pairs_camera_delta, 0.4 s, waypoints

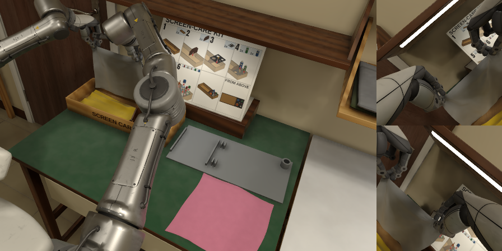R -188 -249 1127, 2 60 80, 27 -77 57, 0, tips 18 47 132, 25 62 134, 7 60 134, -11 46 60. L -361 -313 1174, 2 59 80, -55 68 -49, 0, tips 18 -46 133, 26 -60 135, 6 -58 134, -11 -46 60. Base. Camera 800, 9 -75 -65

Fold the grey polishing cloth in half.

R: position x=+0 y=+0 z=+3 rotation rx=+0.1 ry=+0.0 rz=+0.0 grip=+1 thumb thumb_x=+0 thumb_y=+8 thumb_z=-3 index index_x=-1 index_y=-4 index_z=-2 middle middle_x=+0 middle_y=-4 middle_z=-2 ring ring_x=+0 ring_y=+0 ring_z=+1 | L: position x=+1 y=+0 z=+2 rotation rx=+0.1 ry=+0.1 rz=-0.1 grip=+1 thumb thumb_x=+1 thumb_y=-10 thumb_z=-3 index index_x=-2 index_y=+7 index_z=-2 middle middle_x=+0 middle_y=+3 middle_z=-2 ring ring_x=+0 ring_y=+0 ring_z=+1 | base forward=+0 left=+0 turn_left=+0.0
